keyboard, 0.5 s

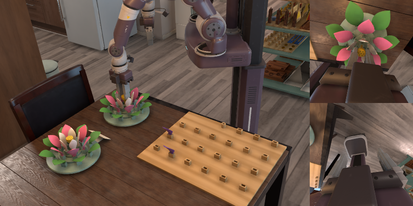R -70 660 1636, 0 100 0, 1 0 100, 94. L -191 767 1274, 2 100 -1, -79 2 62, 25. Base. Camera 872, -4 54 84, 100 7 0

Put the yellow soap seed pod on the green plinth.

L> f4 x25
